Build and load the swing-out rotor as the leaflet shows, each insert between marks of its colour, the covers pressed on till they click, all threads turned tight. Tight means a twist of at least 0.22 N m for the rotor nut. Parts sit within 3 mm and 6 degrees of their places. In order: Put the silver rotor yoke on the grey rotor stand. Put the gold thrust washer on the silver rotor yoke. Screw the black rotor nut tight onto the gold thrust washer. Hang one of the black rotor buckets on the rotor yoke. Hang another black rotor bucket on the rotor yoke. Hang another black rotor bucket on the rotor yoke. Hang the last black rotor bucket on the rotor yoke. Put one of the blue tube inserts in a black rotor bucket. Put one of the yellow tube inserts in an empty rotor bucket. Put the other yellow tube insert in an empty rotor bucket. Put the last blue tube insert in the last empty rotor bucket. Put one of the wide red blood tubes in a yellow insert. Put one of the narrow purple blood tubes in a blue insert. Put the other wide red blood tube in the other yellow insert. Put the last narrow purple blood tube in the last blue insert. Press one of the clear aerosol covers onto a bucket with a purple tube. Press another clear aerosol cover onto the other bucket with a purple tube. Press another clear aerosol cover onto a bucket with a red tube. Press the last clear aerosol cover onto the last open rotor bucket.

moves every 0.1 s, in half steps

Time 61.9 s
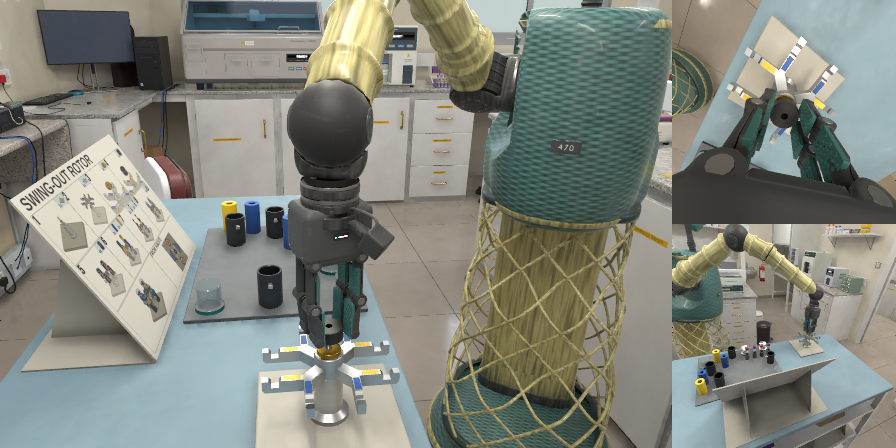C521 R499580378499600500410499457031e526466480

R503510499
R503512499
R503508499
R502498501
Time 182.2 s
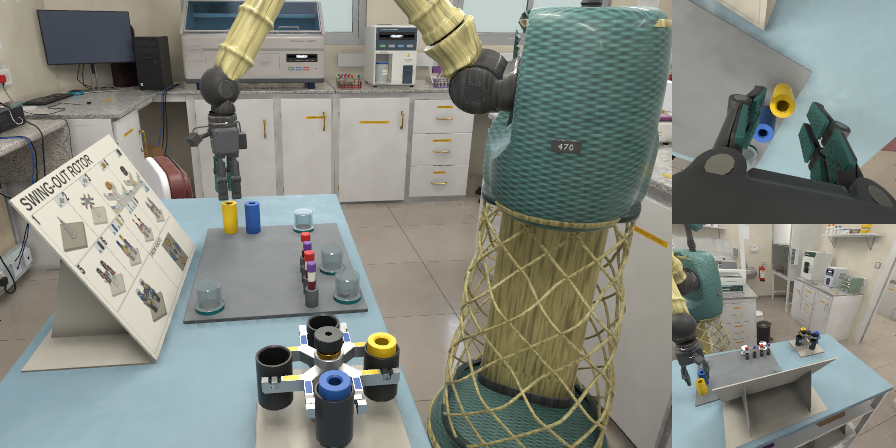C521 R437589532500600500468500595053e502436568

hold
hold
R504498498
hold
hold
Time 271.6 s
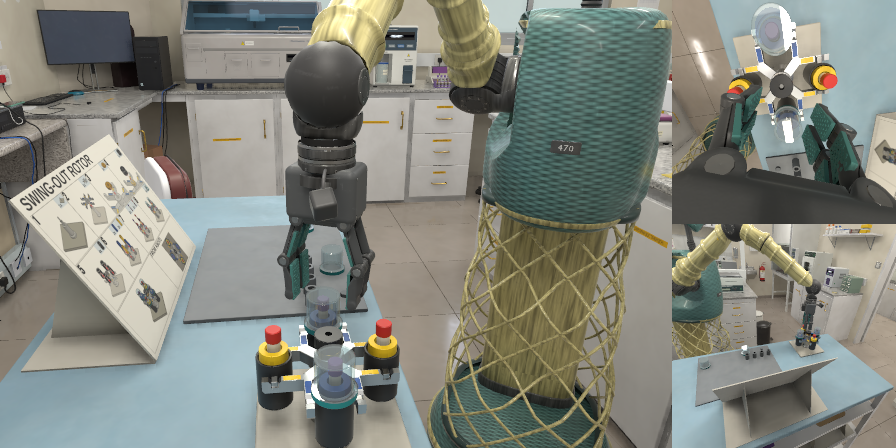C521 R497571386499600499405500532063e536453484

R490498611
R490498611
R489498609
R489498609
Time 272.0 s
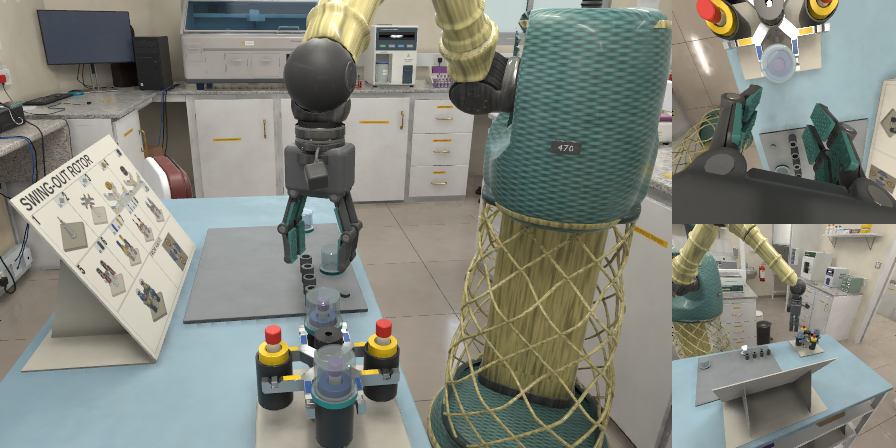C521 R495571410499600498405500532063e534441499

R489498609
R489498609
R488500610
R489500609
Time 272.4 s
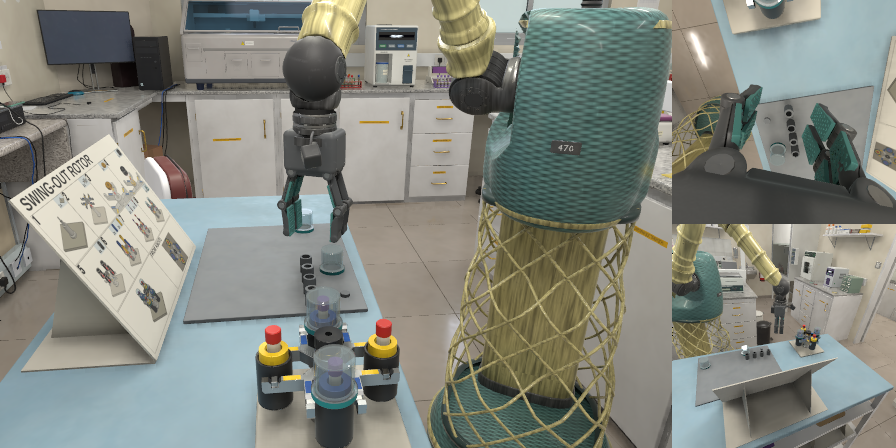C521 R492571434500600499405500532063e531432514

R489498609
R489498609
R489498609
R488498610e492476572
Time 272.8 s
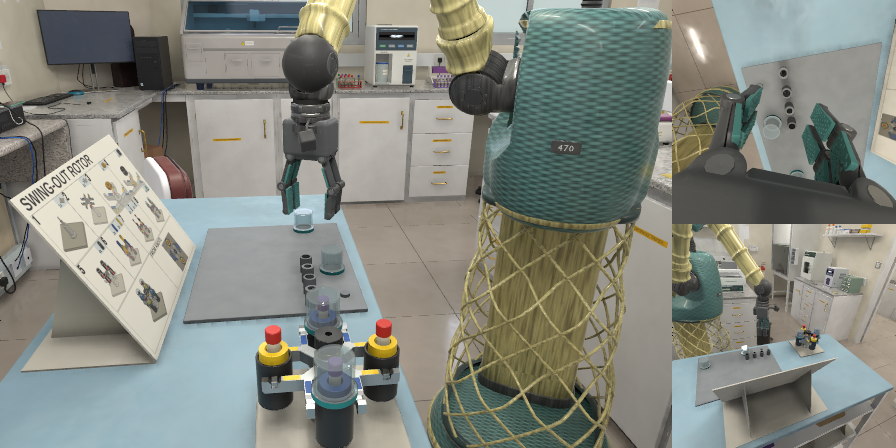C521 R490571458500600499405500532063e530425529

R489498609e492478572
R489500609e496480570
R489500609e499482569
R488500610e501484570
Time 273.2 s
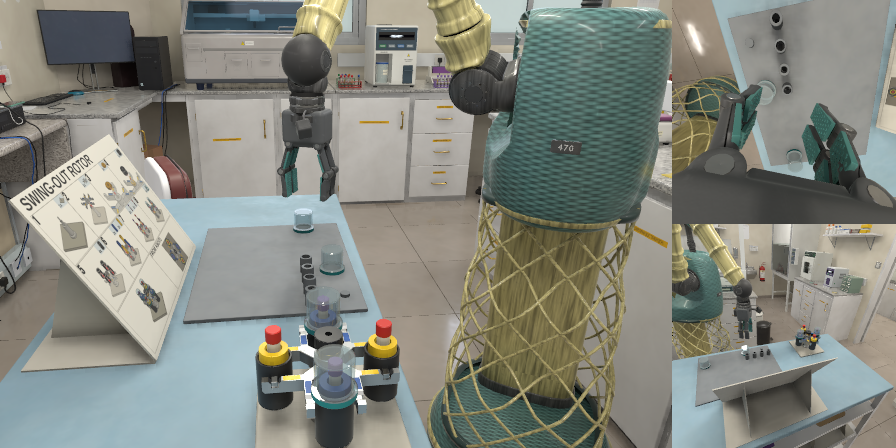C521 R487571481500600499405500532063e528421546

R488502610e502486569
R489508609e501490563
R489516606e497494558
R489524606504500501500e494500552
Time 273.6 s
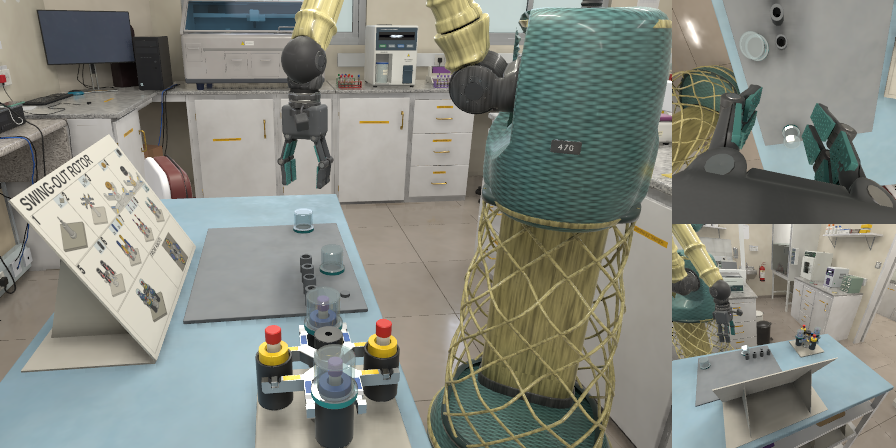C521 R485573505500600498405500532063e528418561

R487530605e490504544
R488542600
R491552593
R492562577
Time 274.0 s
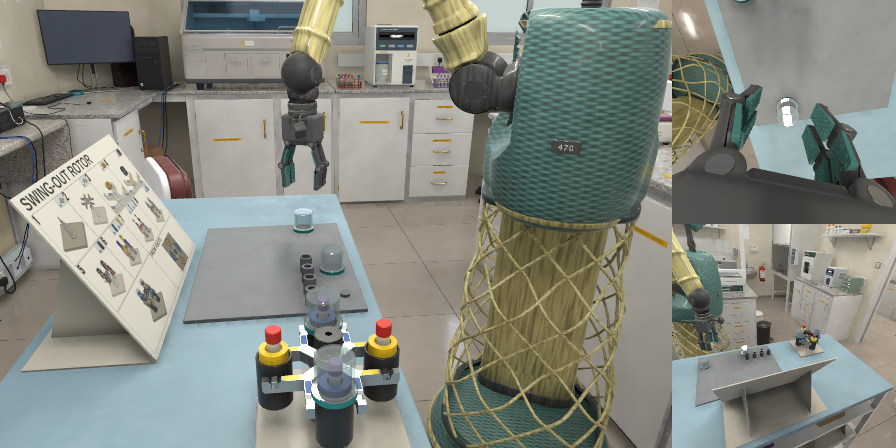C521 R483582526500600499405500532063e523421570

R491568559
R494560537
R498544518
R501522506
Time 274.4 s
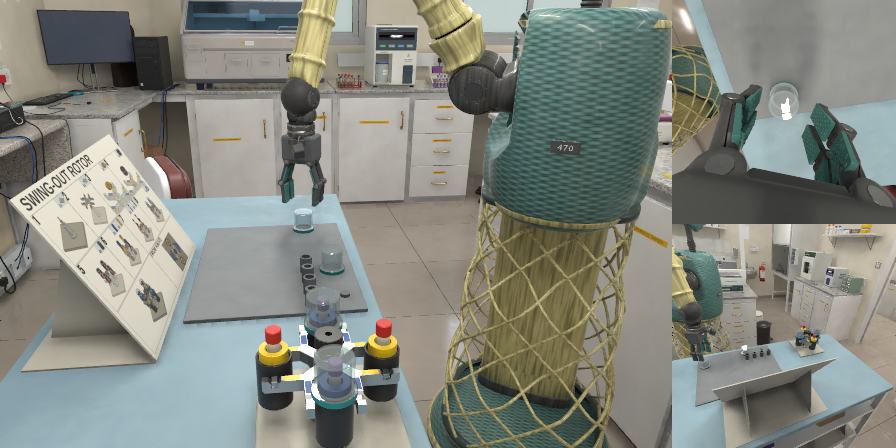C521 R481595535500600500405500532063e515426567

hold
hold
hold
hold
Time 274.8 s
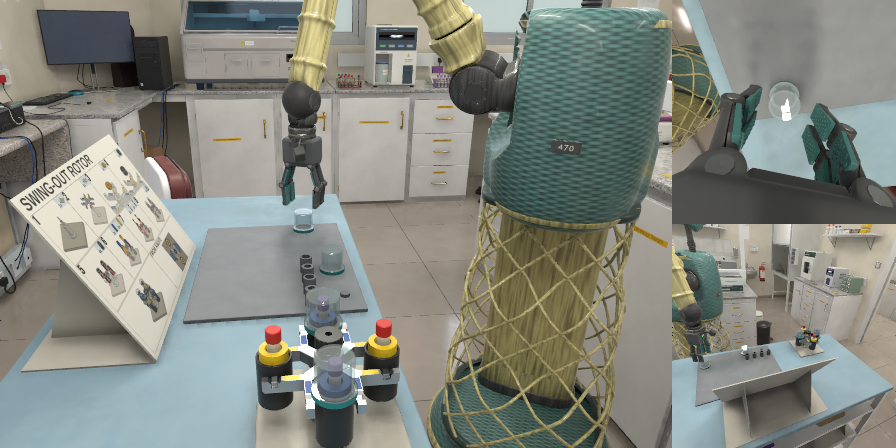C521 R481596535500600500405500532063e514427565

hold
hold
R499498497
hold
R500500500
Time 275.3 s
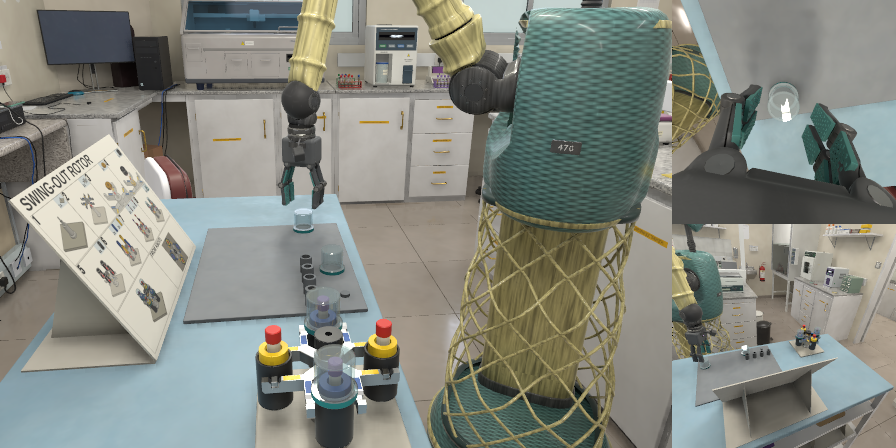C521 R481595535500600500405499532063e514427565

hold
hold
R503514499
R502528501
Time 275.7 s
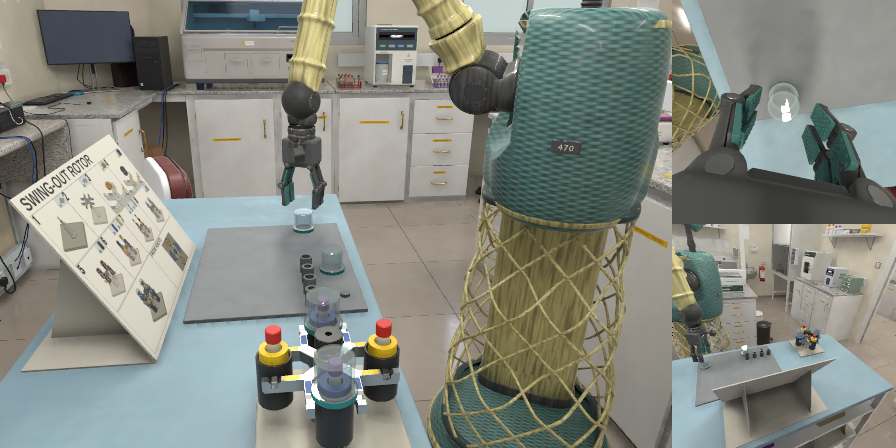C521 R481597535499600500405499532063e513427564

R500538500
R500538500
R502530501
R503518499
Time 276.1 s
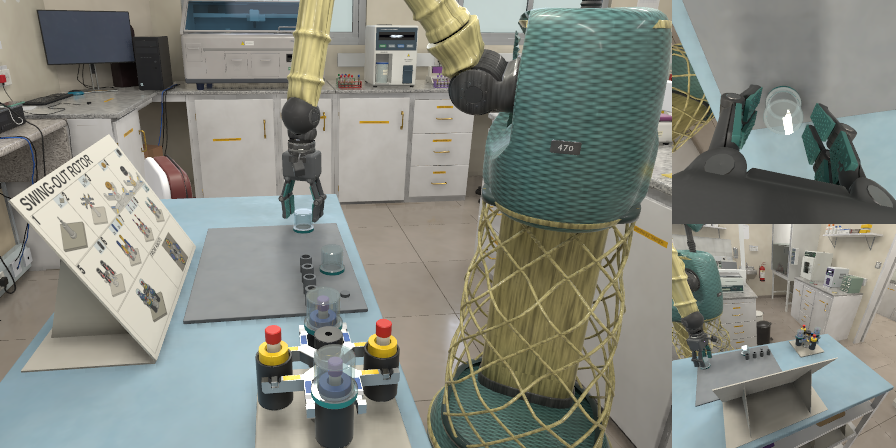C521 R481605535500600500405500532063e508432558

R503508499
hold
hold
R502500501500500500460
R502500501500500500460
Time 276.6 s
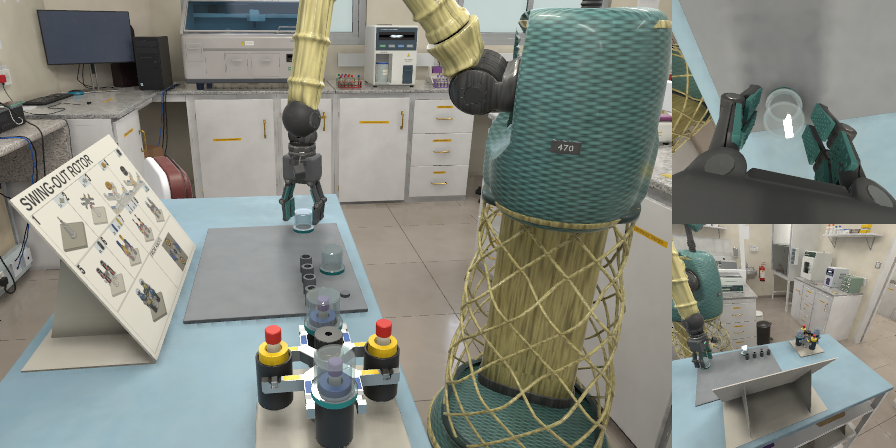C521 R481606535500600500405500532063e507433557

R500500500500500500460
R500498500500500500460
R500500500500500500490
R503500499500500500490
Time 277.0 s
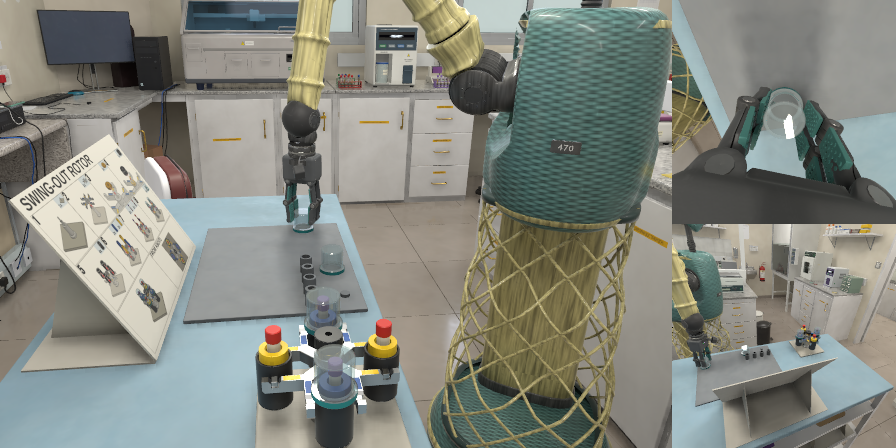C521 R481606535500600500405500532042e507433558

R503500499499500502490
hold
R500498500
hold
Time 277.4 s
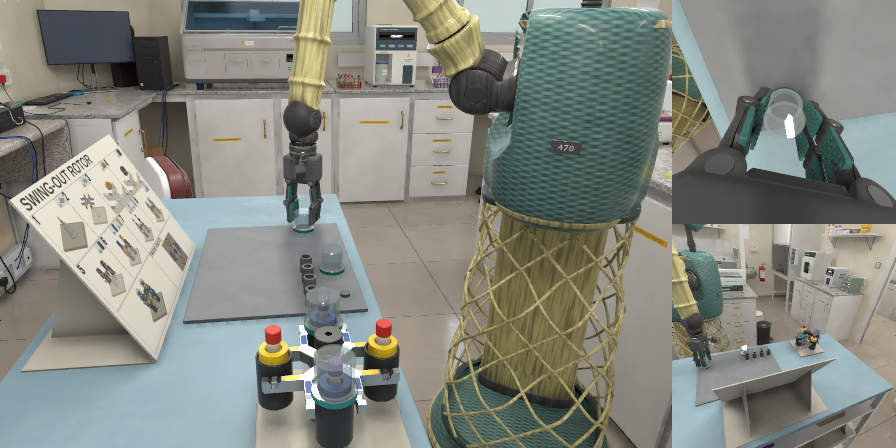C521 R481606535499600500405499532042e507433557

hold
hold
hold
R501484498
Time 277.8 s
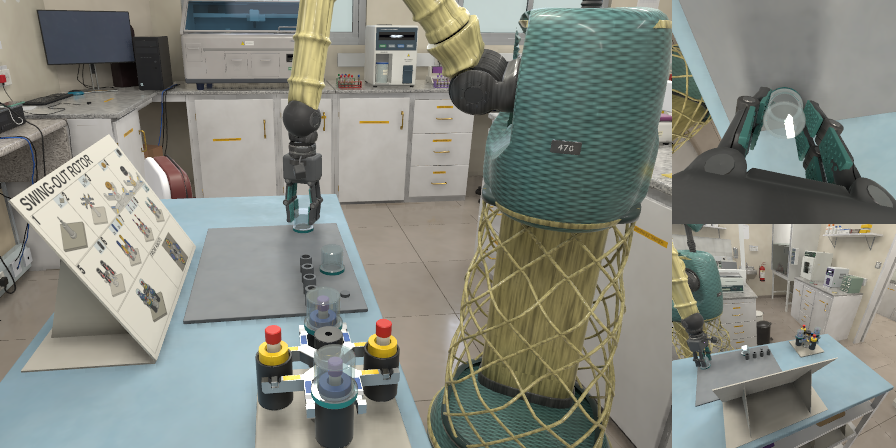C521 R481605535499600500405499532042e507433558

R501464496
R503438488
R508420477500498500500
R511410459
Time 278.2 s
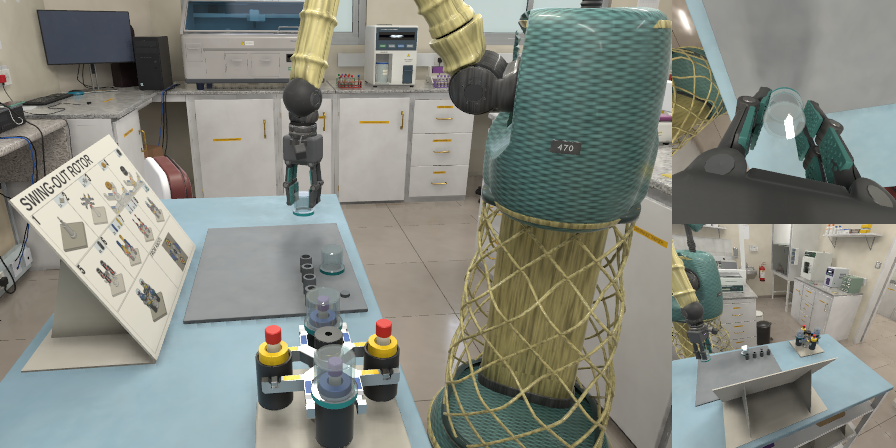C521 R482591532499600499405499531042e516425565

R511408445501496498500
R514416430501494498500e552468523
R516426419500494500500
R518438409500494500500
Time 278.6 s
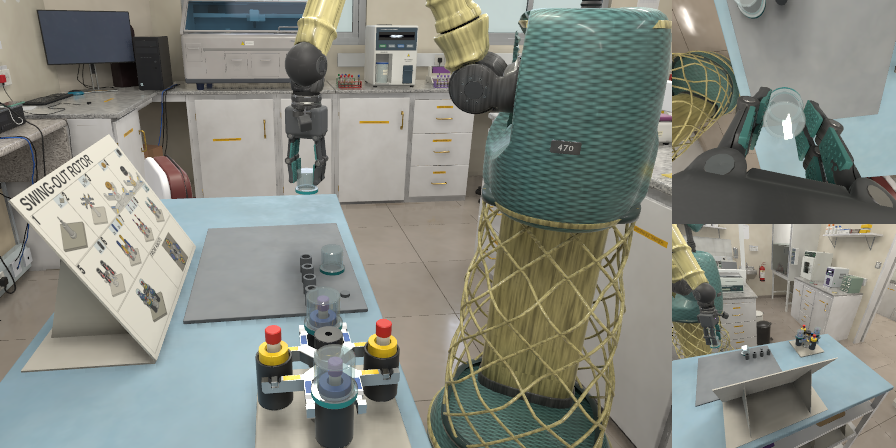C521 R485574516499600500404499528042e528418568

R521448401498492499500
R522462396498492499500
R520472395498492499500
R522484392498492499500
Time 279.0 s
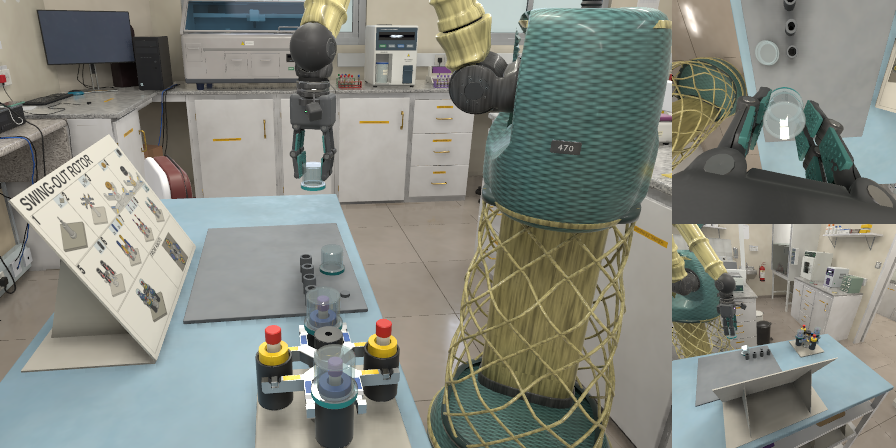C521 R490566494499600500402499522042e533416560

R523492390498492499500
R524498389498492499500
R523500390498492499500
R523500390498492499500
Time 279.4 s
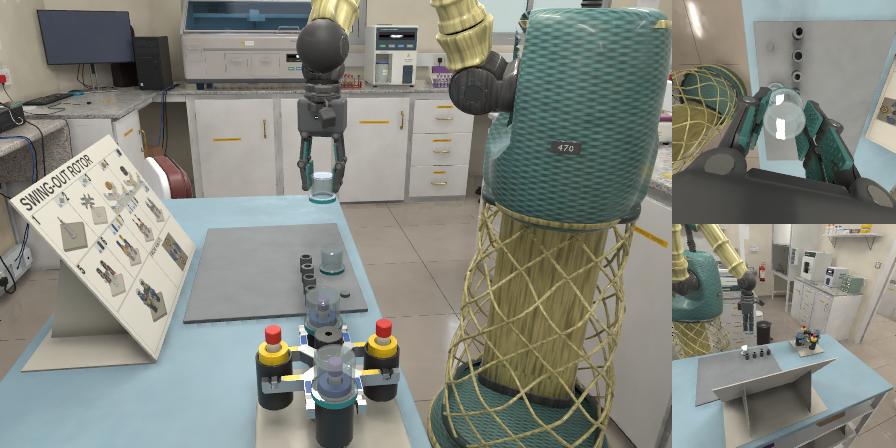C521 R495565471499600501401499516042e533419544

R522502389498492499500
R523502390498492499500
R523502390497492501500
R523502390497492501500
